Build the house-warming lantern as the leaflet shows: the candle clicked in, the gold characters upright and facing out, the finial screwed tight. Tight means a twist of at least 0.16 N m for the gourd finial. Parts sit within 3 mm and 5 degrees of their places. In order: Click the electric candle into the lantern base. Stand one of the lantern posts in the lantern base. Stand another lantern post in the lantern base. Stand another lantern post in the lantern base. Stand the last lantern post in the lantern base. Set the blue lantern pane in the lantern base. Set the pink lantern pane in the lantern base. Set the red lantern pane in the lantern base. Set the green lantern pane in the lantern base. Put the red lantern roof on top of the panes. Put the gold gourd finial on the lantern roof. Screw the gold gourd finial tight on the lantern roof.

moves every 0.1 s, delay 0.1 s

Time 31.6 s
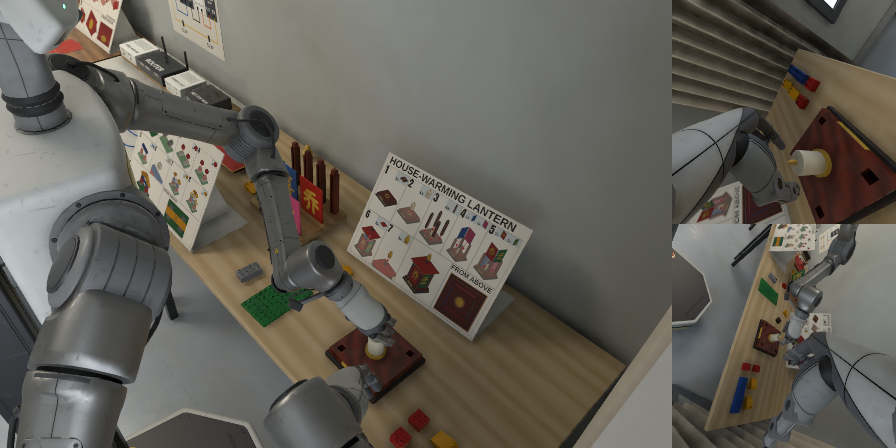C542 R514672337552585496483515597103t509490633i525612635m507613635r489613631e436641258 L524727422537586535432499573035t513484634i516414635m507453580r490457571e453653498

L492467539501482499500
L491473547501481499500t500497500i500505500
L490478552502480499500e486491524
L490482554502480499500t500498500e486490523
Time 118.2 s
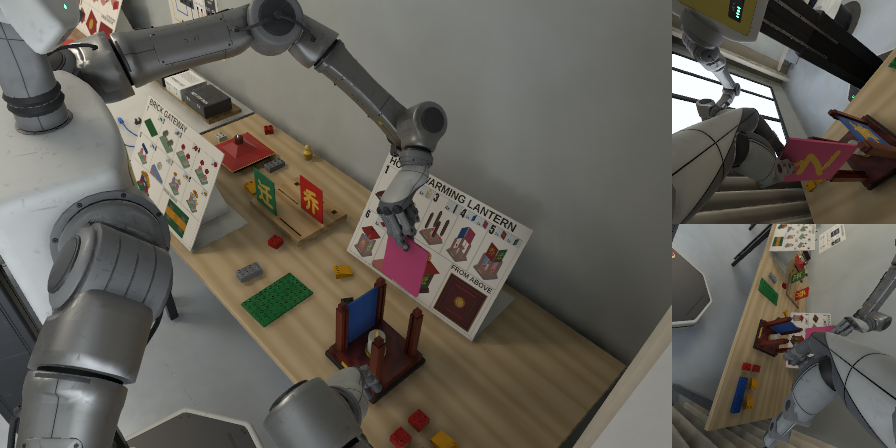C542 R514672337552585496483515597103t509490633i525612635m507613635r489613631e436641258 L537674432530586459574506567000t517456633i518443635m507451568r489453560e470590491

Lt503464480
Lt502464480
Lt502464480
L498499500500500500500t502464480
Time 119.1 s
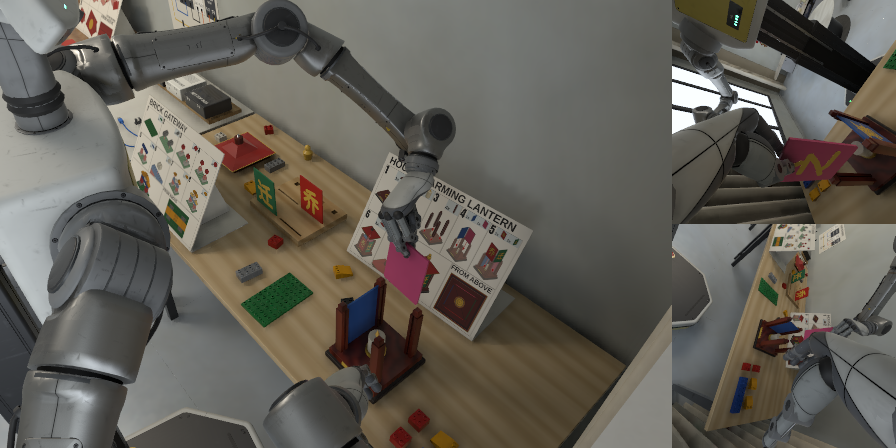C542 R514672337552585496483515597103t509490633i525612635m507613635r489613631e436641258 L537674429527586457578506562000t517456633i518443635m507451568r489453560e472592488

L497503500t502464480e501510500
L498504500t502464480
L499505501t502464480
L499505500t502464480e501511499
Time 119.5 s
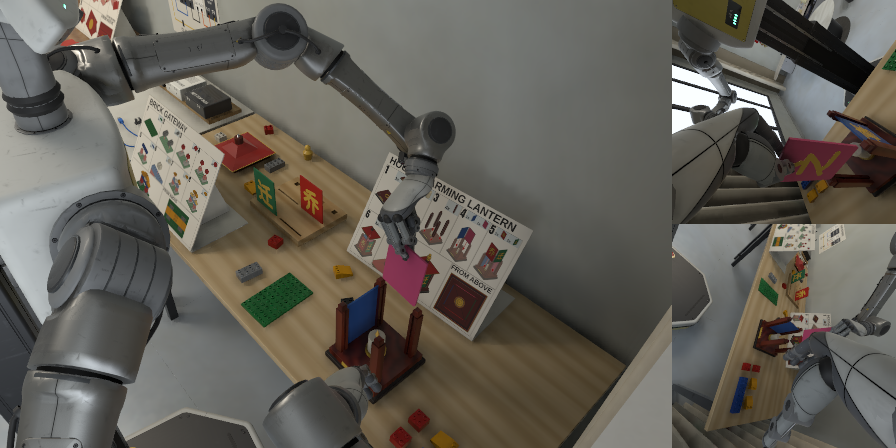C542 R514672337552585496483515597103t509490633i525612635m507613635r489613631e436641258 L537676429526587458578506562000t517456633i518443635m507451568r489453560e472595488

L498506499t502464480e500513501
L498507499t502464480e500513501
L499507500t502464480e501514500
L500507499t502464480e502516498
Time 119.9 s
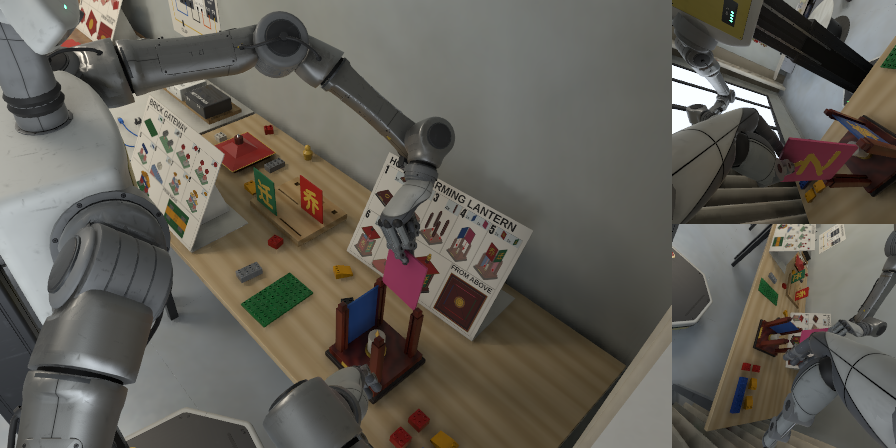C542 R514672337552585496483515597103t509490633i525612635m507613635r489613631e436641258 L537679429526587458578506562000t517456633i518443635m507451568r489453560e472599489

L500507499t502464480e501513496
L499506499t502464480
L498505501500500499500t502464480
L497504502499500498500t502464480
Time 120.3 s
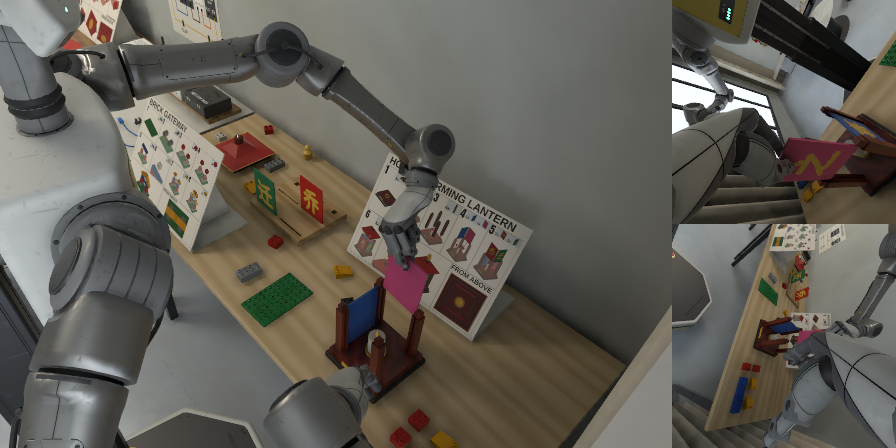C542 R514672337552585496483515597103t509490633i525612635m507613635r489613631e436641258 L537683429526587458578506562000t517456633i518443635m507451568r489453560e472603488

L494504504498500498500t502464480
L493503505497500498500t502464480
L494502506497500497500t502464480
L496501507497500497500t502464480
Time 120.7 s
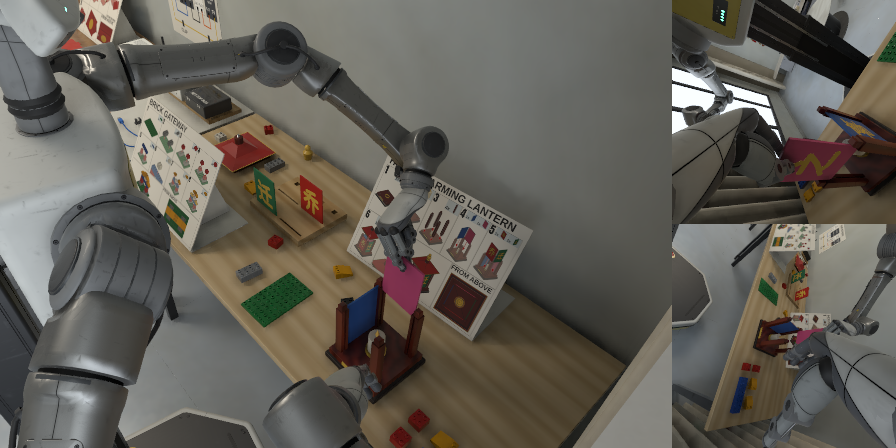C542 R514672337552585496483515597103t509490633i525612635m507613635r489613631e436641258 L536684430529584455579506562000t517456633i518443635m507451568r489453560e471605491

L497501505t502464480
L496500501498500499500t502464481
Lt502464481
Lt502464481
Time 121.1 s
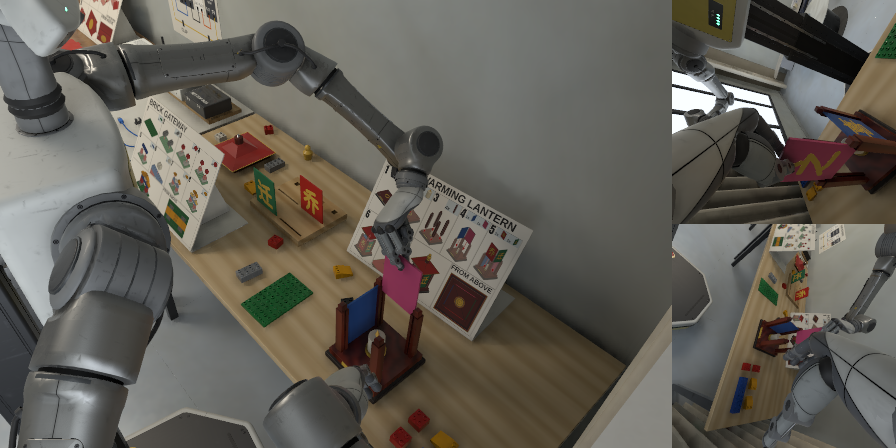C542 R514672337552585496483515597103t509490633i525612635m507613635r489613631e436641258 L535685431531582452579506562000t517456633i518443635m507451568r489453560e469606495

L498499501t502464481
Lt502464481
L498500501t502464481
L498506500500499500500t502464481
L498512500t502464481
L498520501t502464481
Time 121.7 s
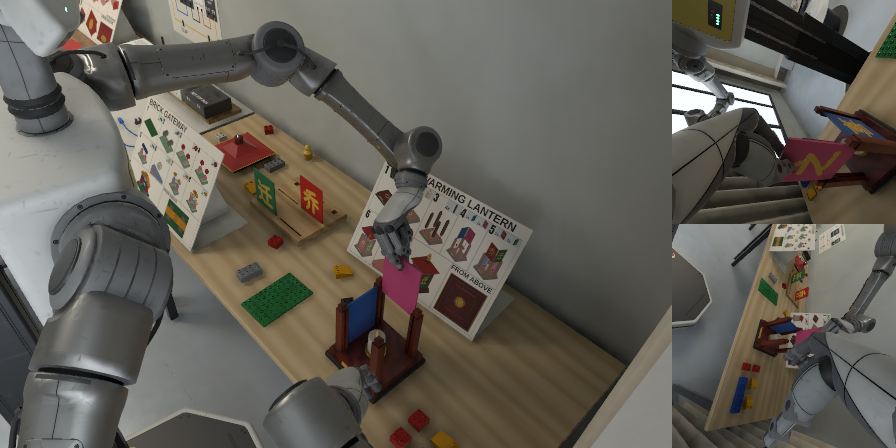C542 R514672337552585496483515597103t509490633i525612635m507613635r489613631e436641258 L535687431531582453578506562000t517456634i518443635m507451568r489453560e469608495

L499527501t502464481
L498534500t502464481
L498536500t502464481
L498536500t502464481
